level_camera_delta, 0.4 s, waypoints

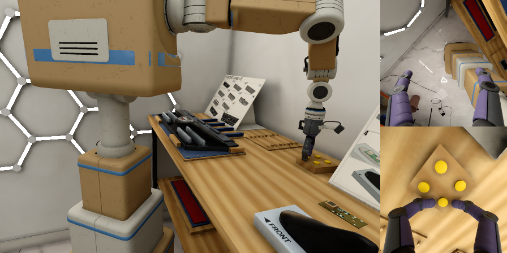R 415 305 706, 0 100 0, -60 0 -80, 28, tips 0 -23 130, 0 22 130. L -402 156 1041, 0 100 0, 94 0 -34, 126, tips 0 75 146, 0 -74 147. Base. Camera 328, 1 27 96, 100 -3 0

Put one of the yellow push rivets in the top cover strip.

R500500500500500500493t500503498i500493497 L499500500500500500500 B500500500
